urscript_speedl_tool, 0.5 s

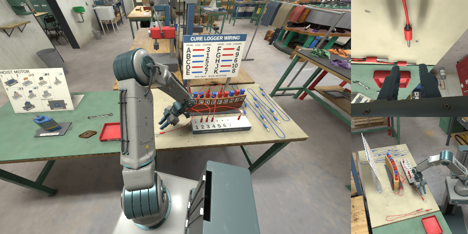R -85 596 487, -65 74 -16, 27 3 -96, 28. Base. Head -77 47. Camera 680, 0 73 68, 100 0 0

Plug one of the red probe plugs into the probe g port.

speedl(in_tool([0.033, 0.001, 0.031, -0.01, -0.07, 0.09]), a=5)
rq_move(189)
set_base([0.000, 0.000, 0.000])
set_head([0.00, 0.00])
